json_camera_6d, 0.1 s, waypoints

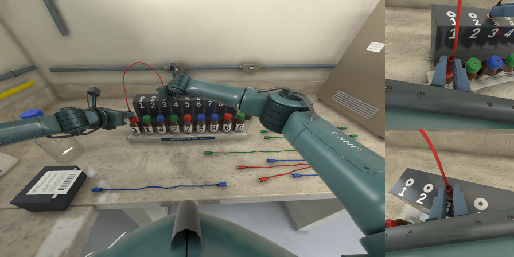R -133 -166 618, -47 -10 88, 84 -35 41, 12. L -274 -62 552, 27 -19 94, 95 21 -23, 13. Base. Camera 464, 0 -76 -65
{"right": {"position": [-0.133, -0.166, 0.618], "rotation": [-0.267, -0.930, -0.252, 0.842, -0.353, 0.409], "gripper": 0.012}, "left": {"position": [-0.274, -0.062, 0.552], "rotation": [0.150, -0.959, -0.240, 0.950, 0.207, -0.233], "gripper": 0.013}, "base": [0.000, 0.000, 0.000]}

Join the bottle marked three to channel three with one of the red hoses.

{"right": {"position": [-0.134, -0.148, 0.638], "rotation": [-0.282, -0.937, -0.205, 0.846, -0.344, 0.407], "gripper": 0.000}, "left": {"position": [-0.275, -0.041, 0.572], "rotation": [0.155, -0.973, -0.170, 0.951, 0.193, -0.242], "gripper": 0.000}, "base": [0.000, 0.000, 0.000]}
